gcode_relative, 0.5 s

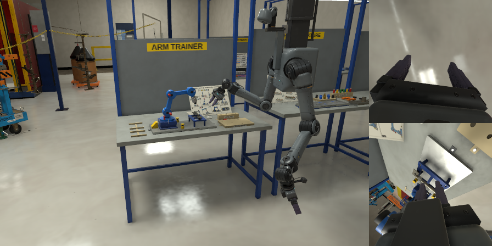R 522 -343 953, 54 -18 -83, -71 44 -55, 25. L 72 530 595, -42 -4 -91, 9 99 -8, 94. Base. Camera 564 1742 1456, 9 -95 -31, -100 -9 -2

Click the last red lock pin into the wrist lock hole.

T1 G91 G1 X-72.0 Y-67.5 Z-65.9 A5.5 B15.6 C-20.8 S25.2
